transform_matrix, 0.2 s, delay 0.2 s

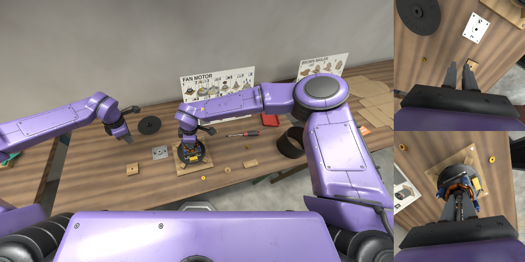R 415 29 143, 0 0 -100, -100 0 0, 19. L 426 306 172, 0 0 -100, -87 -50 0, 17. Base. Head 0 57. Camera 120 0 713, 54 0 -84, 0 -100 0
right matrix: -0.004 -1.000 0.000 0.415 -1.000 0.004 -0.004 0.029 0.004 0.000 -1.000 0.143; gripper: 0.019
left matrix: 0.500 -0.866 0.000 0.426 -0.866 -0.500 0.004 0.306 -0.003 -0.003 -1.000 0.172; gripper: 0.017
base: 0.000 0.000 0.000
head: 0.002 1.001

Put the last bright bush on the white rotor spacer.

right matrix: -0.004 -1.000 0.001 0.415 -1.000 0.004 -0.004 0.029 0.004 -0.001 -1.000 0.163; gripper: 0.029
left matrix: 0.500 -0.866 0.000 0.426 -0.866 -0.500 0.004 0.305 -0.003 -0.002 -1.000 0.172
head: 0.002 0.999
